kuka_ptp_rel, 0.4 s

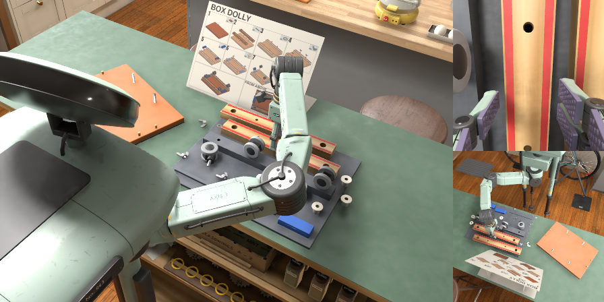R joints 58 102 -80 87 -78 100 -58, 761 -119 943, 0 0 -100, 100 0 0, 58. Torso joints 618. Base. Camera -216 -522 1894, 62 37 -69, 53 -85 2

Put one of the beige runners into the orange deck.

PTP_REL {A1 0.42, A2 -1.66, A3 -1.52, A4 1.43, A5 -1.48, A6 -1.77, A7 0.45}
